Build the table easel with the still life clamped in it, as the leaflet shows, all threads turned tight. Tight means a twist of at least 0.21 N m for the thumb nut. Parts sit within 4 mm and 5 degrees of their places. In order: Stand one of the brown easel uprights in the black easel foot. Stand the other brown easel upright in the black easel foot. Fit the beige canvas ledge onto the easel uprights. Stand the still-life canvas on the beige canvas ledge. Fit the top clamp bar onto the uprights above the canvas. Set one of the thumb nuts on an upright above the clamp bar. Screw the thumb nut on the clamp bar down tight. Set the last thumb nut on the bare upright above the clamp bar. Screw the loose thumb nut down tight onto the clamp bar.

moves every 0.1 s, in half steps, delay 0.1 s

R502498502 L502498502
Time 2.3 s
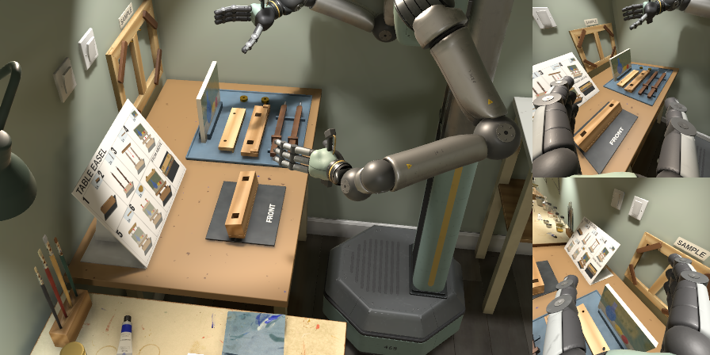C540 R470716681418519446443461572126t500425645i523574647m500574647r477574647e598732713 L521737559451521585587521545126t500576645i523426647m500426647r477426647e626700519

B501503502
B502511507
B504522513
B506533519
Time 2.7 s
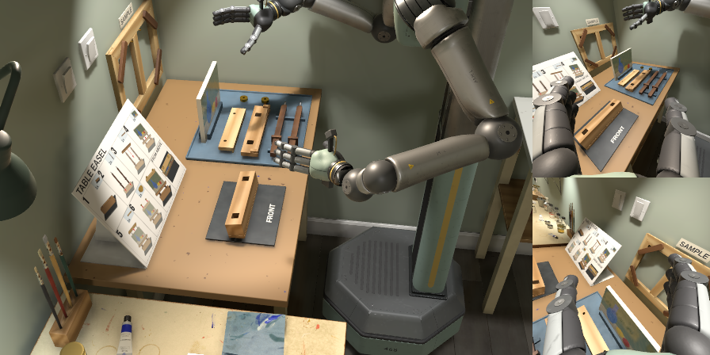C540 R469716677419519445442461572126t500425645i523574647m500574647r477574647e596732711 L521737556450521584586521546126t500576645i523426647m500426647r477426647e626700518

B507542525
B508549530
B509555533
R506498503 B510560535
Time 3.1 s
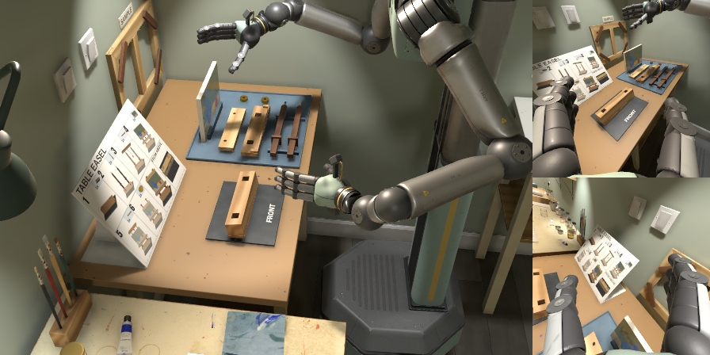C540 R459716645424519438436461567126t500425645i523574647m500574647r477574647e585732693 L521737529444521580582521553126t500576645i523426647m500426647r477426647e629700502

B509560536
B509559536
B509556534
B509552532
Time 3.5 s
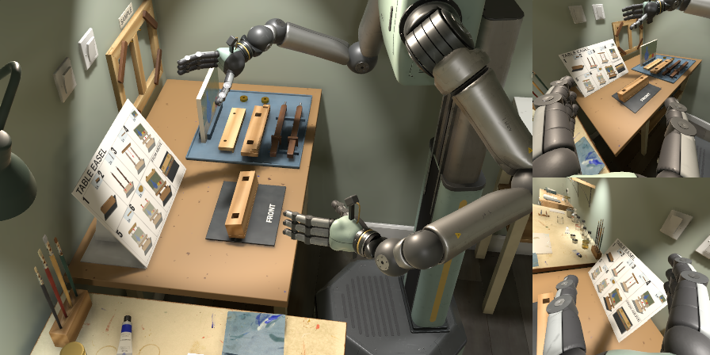C540 R451716603431520431430461559126t500425645i523574647m500574647r477574647e571732664 L525737494435520574576521561126t500576645i523426647m500426647r477426647e635700479

B507545527
B506537522
B505528517
B503516511
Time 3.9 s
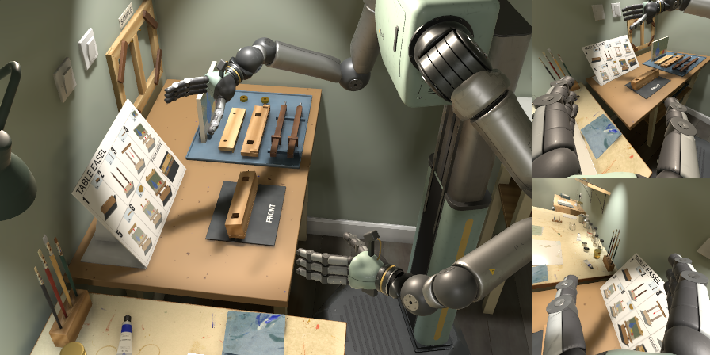C540 R448716572436520425425461554126t500425645i523574647m500574647r477574647e562732641 L531737469430520568571521567126t500576645i523426647m500426647r477426647e642700462

hold
hold
hold
hold
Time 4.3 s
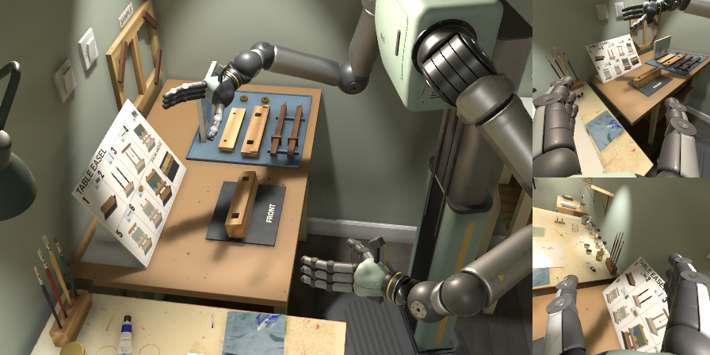C540 R448716568437519425425461553126t500425645i523574647m500574647r477574647e560732636 L532737466429521567570521568126t500576645i523426647m500426647r477426647e644700458

hold
hold
hold
hold
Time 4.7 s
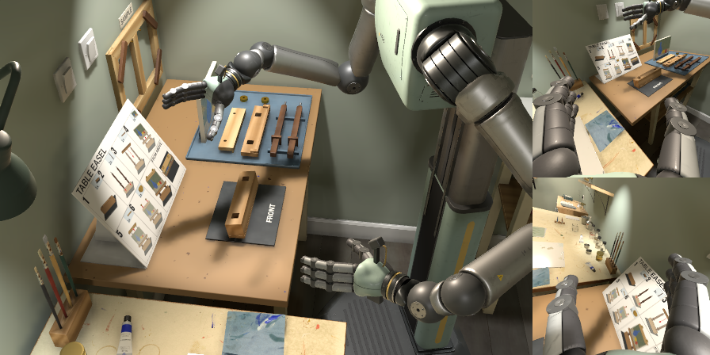C540 R448716567437520425424461553126t500425645i523574647m500574647r477574647e560732636 L532737466429520567570521568126t500576645i523426647m500426647r477426647e643700458

hold
hold
E497500
E480499
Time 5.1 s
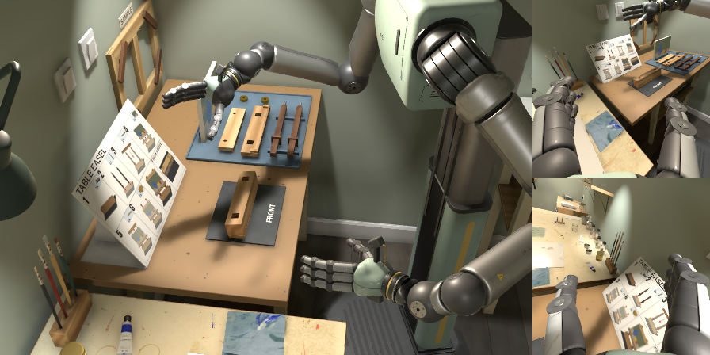C540 R448716568437519425424461553126t500425645i523574647m500574647r477574647e560732636 L532737466429521567570521568126t500576645i523426647m500426647r477426647e643700458

E451498
E416496
E387495
E370494
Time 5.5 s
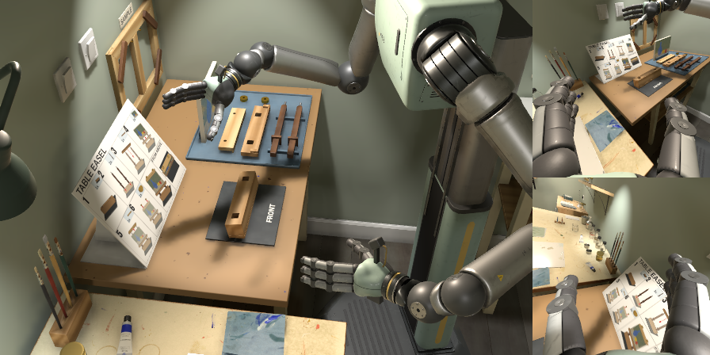C540 R448716568437520425424461553126t500425645i523574647m500574647r477574647e560732635 L532737466429521567570521568126t500576645i523426647m500426647r477426647e643700458

E370494
E386494
E414496
hold
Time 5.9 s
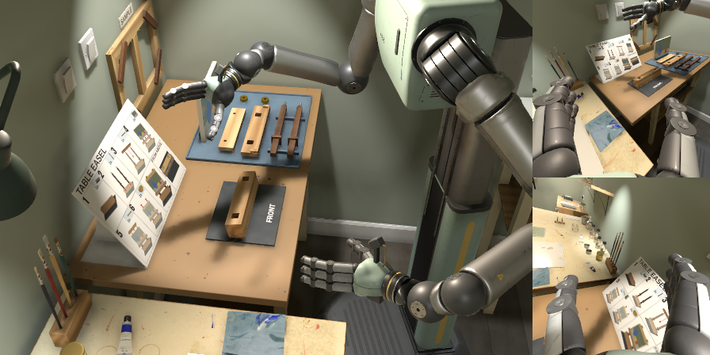C540 R448716568437519425424461553126t500425645i523574647m500574647r477574647e560732636 L532737466429521567570521568126t500576645i523426647m500426647r477426647e643700458

hold
hold
hold
hold
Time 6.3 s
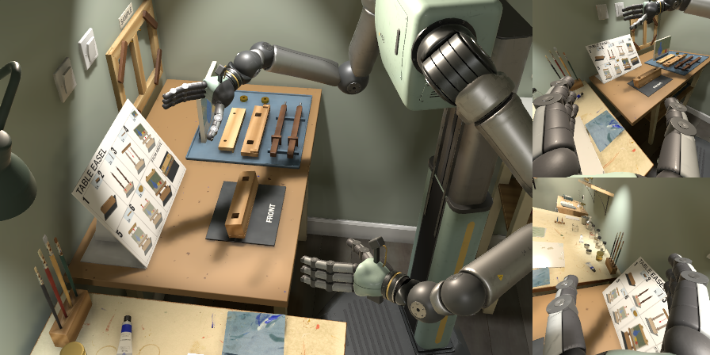C540 R448716568437519425424461553126t500425645i523574647m500574647r477574647e560732636 L532737466429521567570521568126t500576645i523426647m500426647r477426647e643700458

hold
hold
R509504513507494507500t500502500i500498500m500498500r500498500 L488494510502506499500
R517510525515488516500t500506500i500494500m500494500r500494500 L471488522503512498500
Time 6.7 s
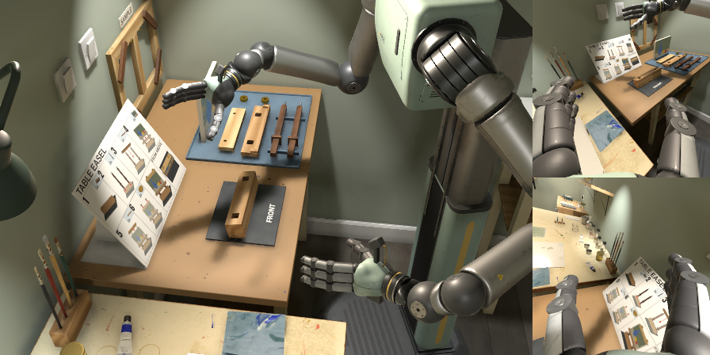C540 R448716568438520424424460552126t500425645i523574647m500574647r477574647e560732636 L531737466429521568571521568126t500576645i523426647m500426647r477426647e643700458

R524518539523482523500t500509500i500491500m500491500r500491500 L453484531502516496500
R532524548528476532500t500510500i500490500m500490500r500490500 L440480540504520495500
R539528558535472539500t500510499i500490499m500490499r500490499 L428476547504526495500
R543532565540468543500t500508499i500490499m500490499r500490499 L422476552504530492500
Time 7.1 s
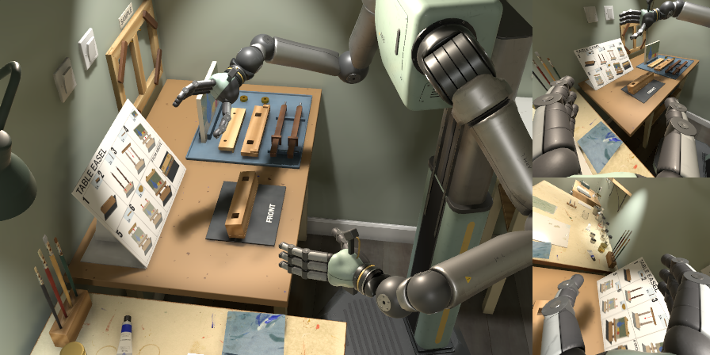C540 R454720576445523420429437531110t500435646i523562647m500562647r477562647e561729646 L520734473440520577580516558126t500576645i523426647m500426647r477426647e633702450

R545532568541466545500t500506500i500490500m500490500r500490500 L418474554504530492500
R544532567540466543500t500506500i500490500m500490500r500490500 L420474553506530494500e377486447
R544528562538468540500t500507500i500489500m500489500r500489500 L425474550506528494500e379468448
R540528557536470536500t500508500i500488500m500488500r500488500 L432476542504524495500e386462458
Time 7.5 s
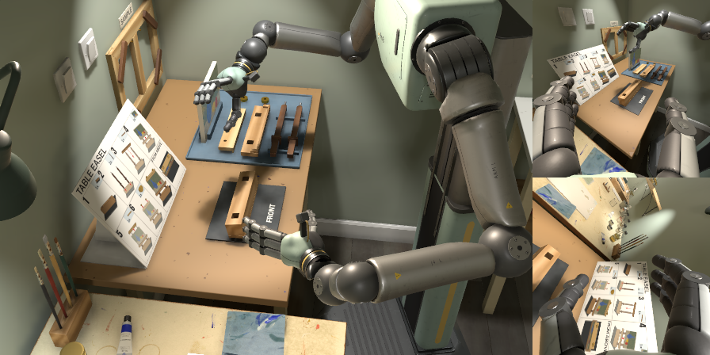C540 R463728590457533416451413491090t500442645i523550647m500550647r477550647e564722664 L503729485461519590592510538126t500576645i523426647m500426647r477426647e607702438

R538526554533470536500t500509500i500489500m500489500r500489500 L438480541504522495500e386476480
R541528555532470534500t500509500i500495500m500495500r500495500 L438480541504522495500e379492501
R539528556531470532500t500510500i500496500m500496500r500496500 L437480542504522495500e373494514
R544530562535464535500t500510499 L439480542504522495500e374480516
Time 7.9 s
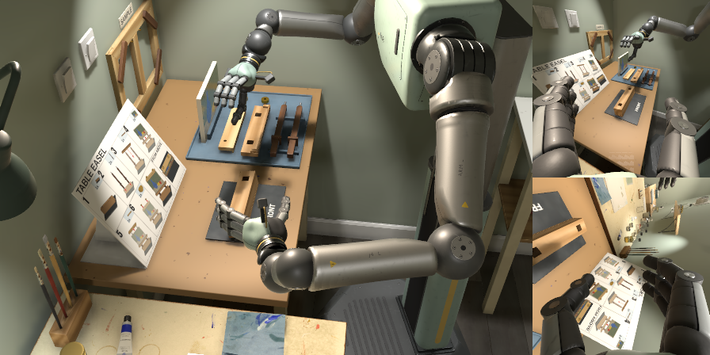C540 R471734602465544417479410461071t500451645i523539647m500539647r477539647e567714677 L489725493478518596597505522126t500576645i523426647m500426647r477426647e582696433

R550534572540458538500t500499500 L441480541504522495500e377462517
R553538577540456538500t500509499i500493499m500493499r500493499 L453482534502518496500e396456516
R559540578540454538500t500502500i500499500m500499500r500499500 L464484526501514497500e417460516
R559540578539454537500t500505500 L483492514e450476511
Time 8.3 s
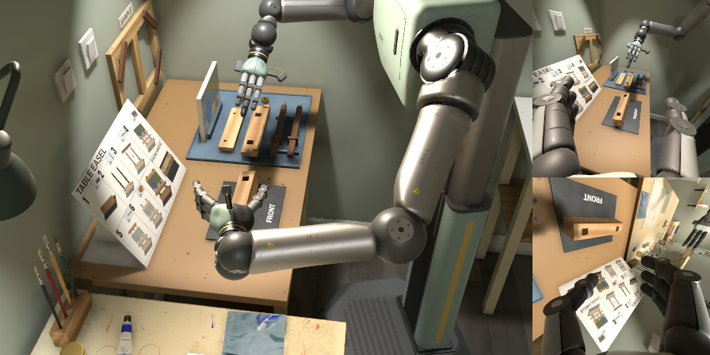C540 R482743618476560423519426436059t500458645i523535646m500535646r477535646e571702689 L477721501493515599600500507126t500576645i523426647m500426647r477426647e557690436

R560540580539452537500e523444538 L496496505500502500500e480490506
R564542582539450534500e524448532
R566546586540448531500
R565546587536450529500 L502498499
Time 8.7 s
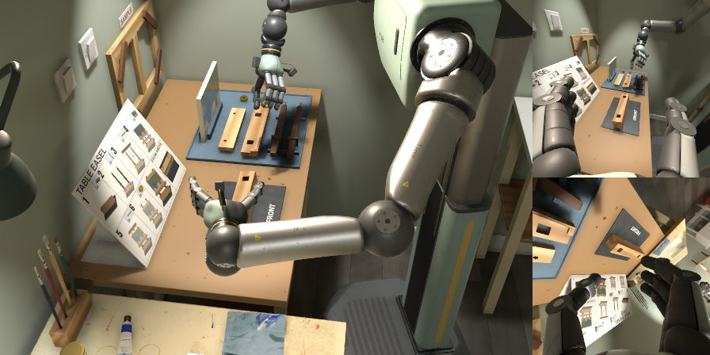C540 R495753636485575436560456433058t500461645i523536647m500536647r477536647e577690697 L475721502495515599600500505126t500576645i523426647m500426647r477426647e551687438

R565550591534450526500
R564548590533450521500
R567548590532450520500
R563548585530454516500
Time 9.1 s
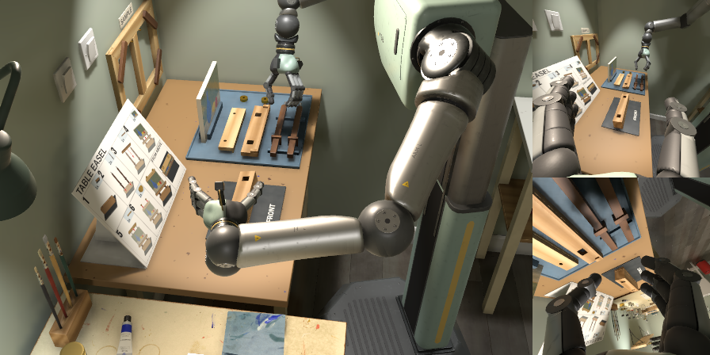C540 R509764656491587452588484454058t500461645i523537647m500537647r477537647e584680702 L475721502495515599600500505126t500576645i523426647m500426647r477426647e551687438

R563554581529454515500
R549560556522464512500
R533568528516476506500
R515562505509488503500
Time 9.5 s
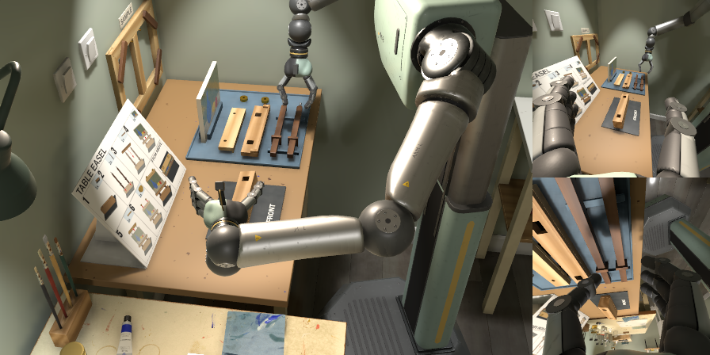C540 R521777671495594467598498481058t500461645i523537647m500537647r477537647e590676703 L475721502495515599600500505126t500576645i523426647m500426647r477426647e551687438

R503546493
R502526492
hold
hold
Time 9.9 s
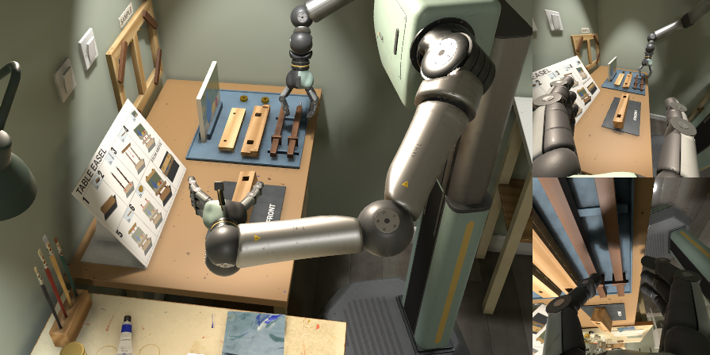C540 R521786671495595469599500484058t500461645i523537647m500537647r477537647e588679702 L475721502495515599600500505126t500576645i523426647m500426647r477426647e551687438

hold
R502498499
hold
hold
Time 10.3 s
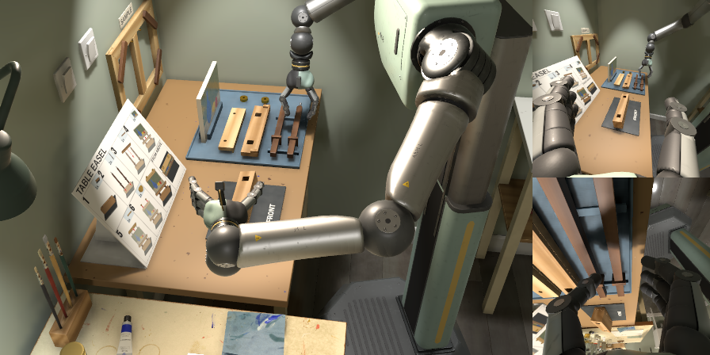C540 R521786670495595469599500484058t500461645i523537647m500537647r477537647e588679702 L475721502495515599600500505126t500576645i523426647m500426647r477426647e551687438

R502496499 L504498499
hold
hold
hold
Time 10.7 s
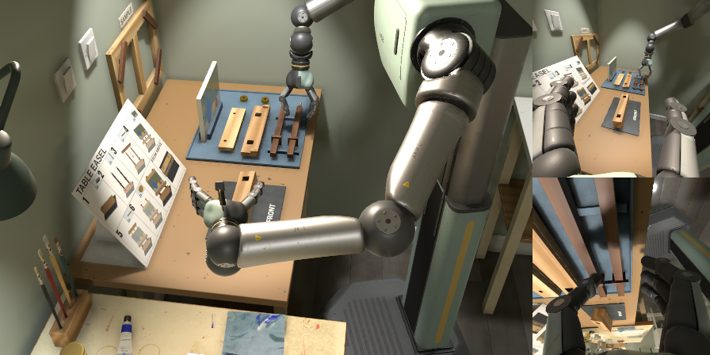C540 R521786670495595469599500484058t500461645i523537647m500537647r477537647e588679702 L475721502495515599600500505126t500576645i523426647m500426647r477426647e551687438

R497512495t500501500i500499500m500499500r500499500
R492526491501500502500t500505500i500496500m500496500r500496500
R491530489i500495500m500495500r500495500
R493528490503500501500t500505500i500495500m500495500r500495500
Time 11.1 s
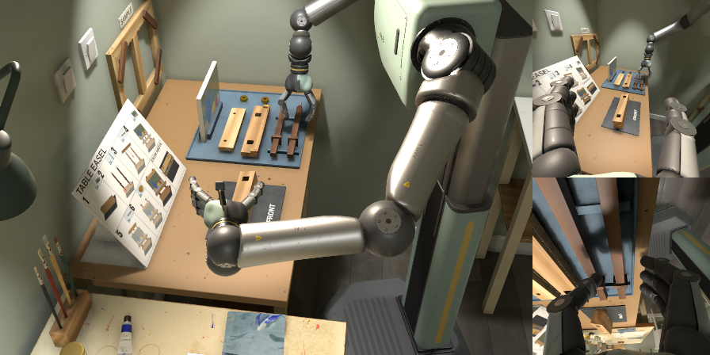C540 R520789669495595470599500484054t500463645i523535647m500535647r477535647e586681701 L475721502495515599600500505126t500576645i523426647m500426647r477426647e551687438

R495526489t500505500i500495500m500495500r500495500
R498524489t500505500i500495500m500495500r500495500
R502522492t500505500i500495500m500495500r500495500
R500520493t500506500i500495500m500495500r500495500
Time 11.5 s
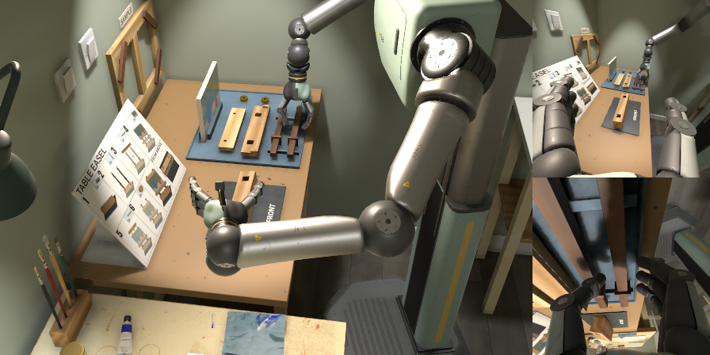C540 R519795667495595470599501484043t500468645i523529647m500529647r477529647e584686699 L475721502495515599600500505126t500576645i523426647m500426647r477426647e551687438

R500520493t500506500i500495500m500495500r500495500
R501516494t500506500i500495500m500495500r500495500
R501508497t500506500i500495500m500495500r500495500
Rt500506500i500495500m500495500r500495500
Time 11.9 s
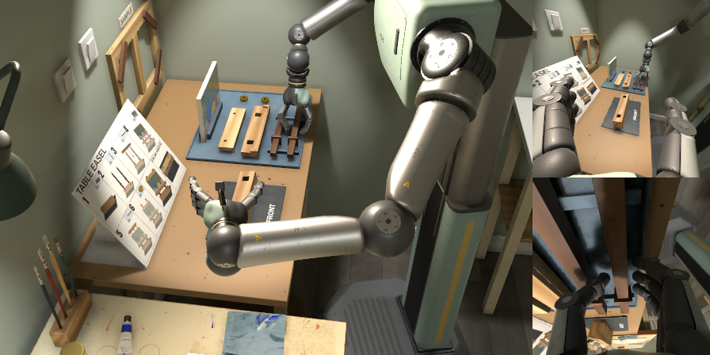C540 R518799666495595470599500484031t500475645i523523647m500523647r477523647e584689698 L475721502495515599600500505126t500576645i523426647m500426647r477426647e551687438

Rt500506500i500495500m500495500r500495500
Rt500506500i500495500m500495500r500495500 L504498499
Rt500506500i500495500m500495500r500495500
Rt500506500i500495500m500495500r500495500
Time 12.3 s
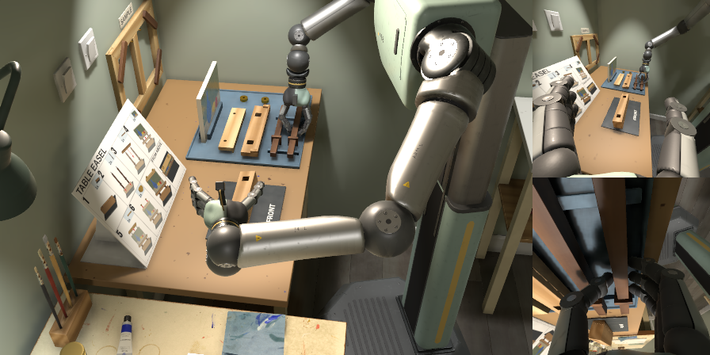C540 R518799666495595470599500484019t500481645i523518647m500518647r477518647e583689698 L475721502495515599600500505126t500576645i523426647m500426647r477426647e552687438

Rt500502499i500499500m500499500r500499500
Rt500512495i500495498m500495498r500495498
Rt500523488i500489495m500489495r500489495
Rt500530483i500484493m500484493r500484493
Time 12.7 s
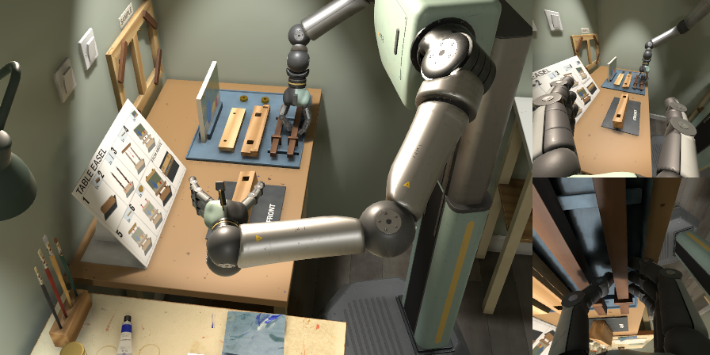C540 R518799666495595470599500484016t500483645i523516647m500516647r477516647e583689698 L475721502495515599600500505126t500576645i523426647m500426647r477426647e552687437

R502496499
R502480499t500528485
R503458501
R502436499r500484494e509464518
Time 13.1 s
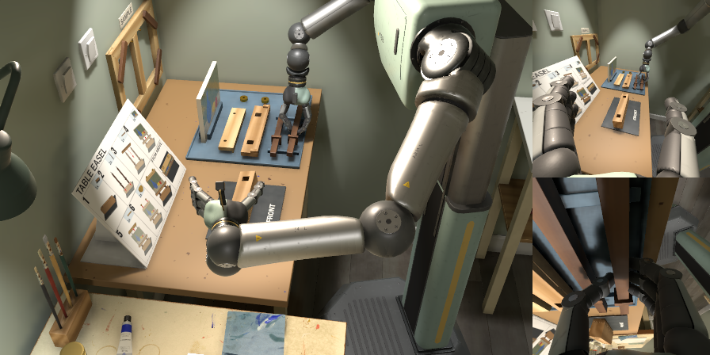C540 R518797666495595471599501484014t500484644i523516646m500516646r477516646e584688698 L475721502495515599600500505126t500576645i523426647m500426647r477426647e552687437

R500422493497506499500
R489420476492522491500
R479426457485538484500
R470446443480550480500
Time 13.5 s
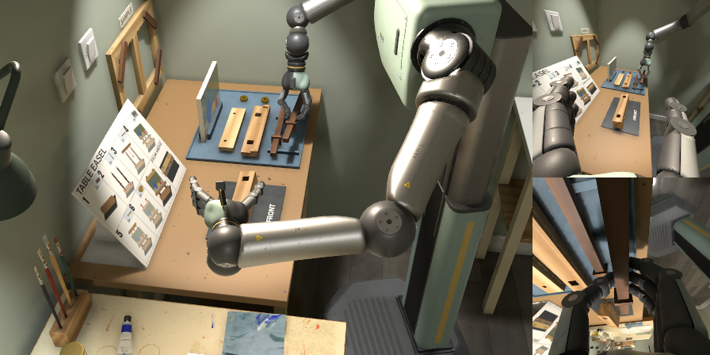C540 R517781663495594468596496473014t500484644i523516646m500516646r477516646e586681702 L476721502495515599600500505126t500576645i523426647m500426647r477426647e552687437

R470464436477558477500
R469474434477560477500
R468474433477562477500
R469474432476562475500
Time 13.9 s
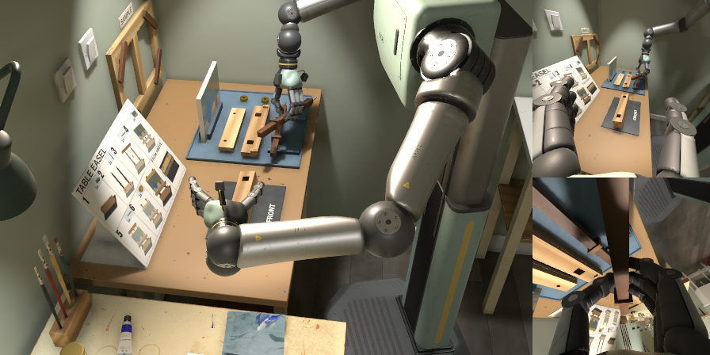C540 R509773649493589455574475438014t500484644i523516646m500516646r477516646e583686699 L475721502495515599600500505126t500576645i523426647m500426647r477426647e552687437

R468474430475560473500
R465474429476558470500e479528483
R466474431475556469500e475524483 L502498499
R466474431475554466500
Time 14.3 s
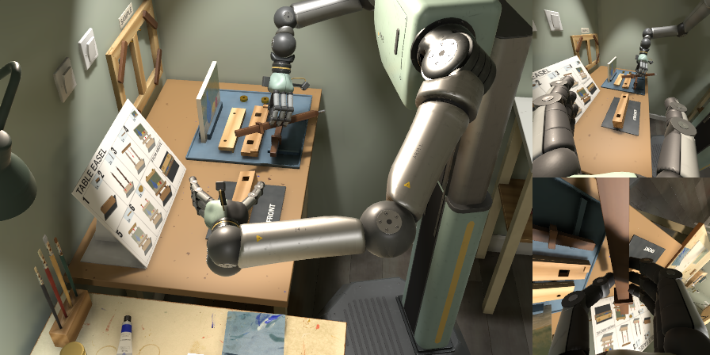C540 R502768633488582444534450420014t500484644i523516646m500516646r477516646e581695695 L476721502495515599600500505126t500576645i523426647m500426647r477426647e552687437

R464474428474552464500
R465474429473550463500e470536472
R465474429470548462500e468528478
R466472427468548459500e470534469
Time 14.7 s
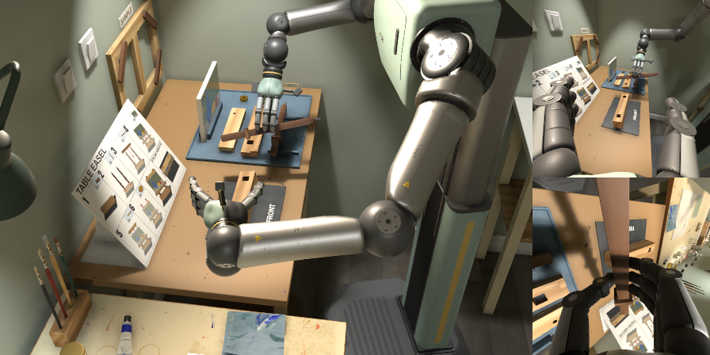C540 R493762617484573433487432428014t500484644i523516646m500516646r477516646e575702689 L475721502495515599600500505126t500576645i523426647m500426647r477426647e552687437

R466472427470544458500e471544457
R462472424470544455500
R462472424470540455500
R463472422470538451500e457532454
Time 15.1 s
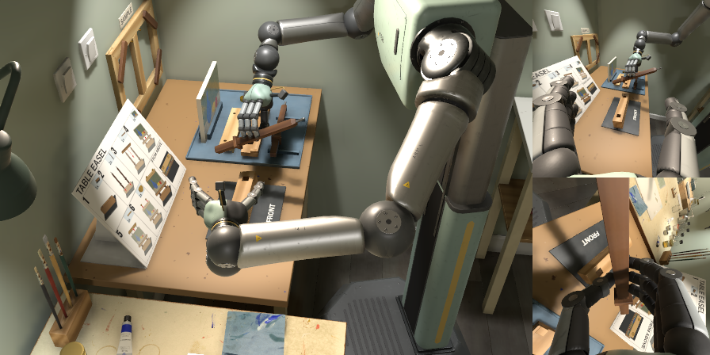C540 R485756601482562423444430456014t500484644i523516646m500516646r477516646e569711681 L475721502495515599600500505126t500576645i523426647m500426647r477426647e552687437

R463470422470536448500e453522462
R462472424472532447500
R461470423472530447500
R460470418473528444500
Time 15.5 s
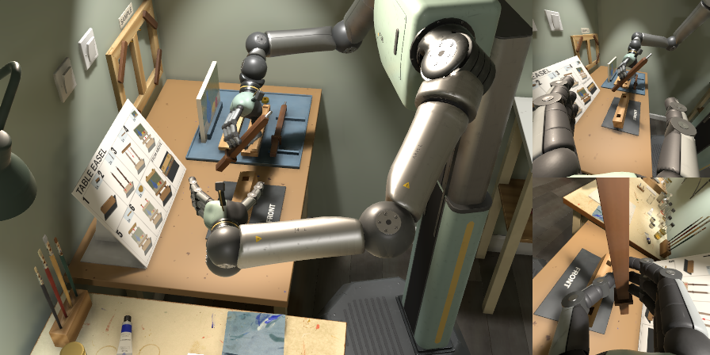C540 R476750584483551415413452488014t500484644i523516646m500516646r477516646e559717671 L475721502495515599600500505126t500576645i523426647m500426647r477426647e552687437

R460470418471524442500e440510446
R461472423472522444500e444506451
R464480428475522447500
R478506441479518457500
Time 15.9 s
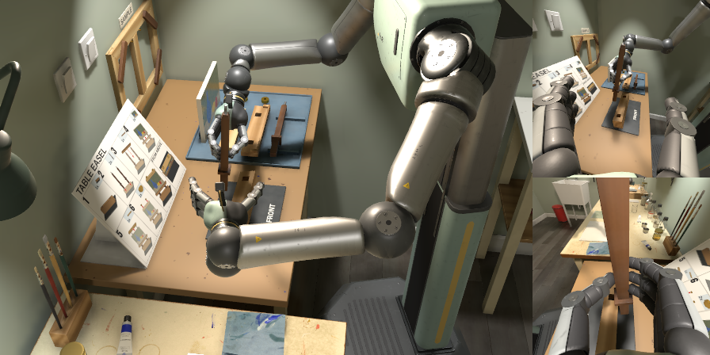C540 R467744566486538409401493512014t500484644i523516646m500516646r477516646e548721658 L475721502495515599600500505126t500576645i523426647m500426647r477426647e552687437

R490532459485512469500
R501542480492506484500
R507536496t500527486i500484493m500484493r500483493
R507522503
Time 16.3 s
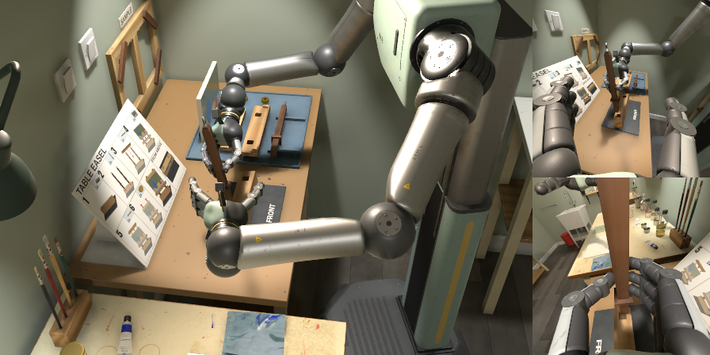C540 R465751557486532406403514519014t500484644i523516646m500516646r477516646e545724648 L475721502495515599600500505126t500576645i523426647m500426647r477426647e552687437

R504506502
hold
hold
hold
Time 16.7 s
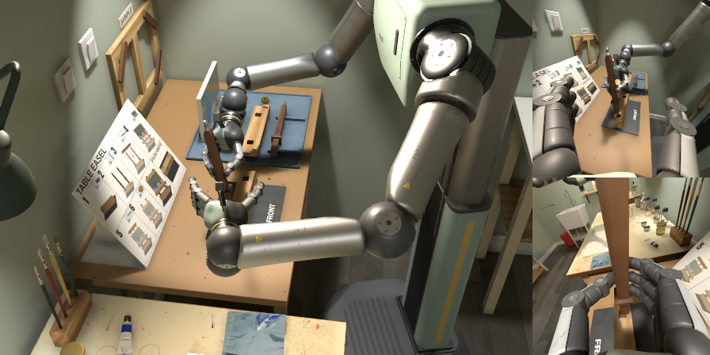C540 R465753557486532406403514519014t500484644i523516646m500516646r477516646e546724648 L475721502495515599600500505126t500576645i523426647m500426647r477426647e552687437

hold
R503498505
hold
hold
